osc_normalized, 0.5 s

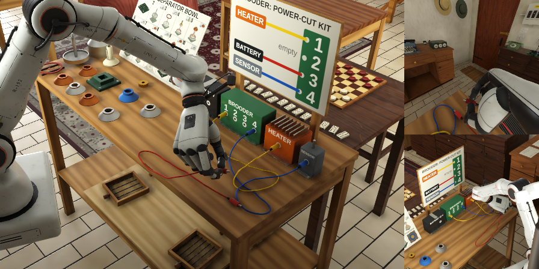R 617 -125 102, 35 -34 -87, -65 -76 3, 0, tips 25 52 154, 28 79 156, 9 65 88, -15 62 79, -31 60 72. Base. Camera 235 -1037 951, 27 76 -59, 94 -34 0

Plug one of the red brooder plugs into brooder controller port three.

[0.212, 0.455, 0.044, -0.132, 0.025, 0.520, 1.00, 0.005, 0.014, -0.009, 0.000, -0.011, -0.006, 0.000, 0.000, 0.000, 0.000, 0.000, 0.000, 0.000, 0.000, 0.000, 0.000, 0.000, 0.000]
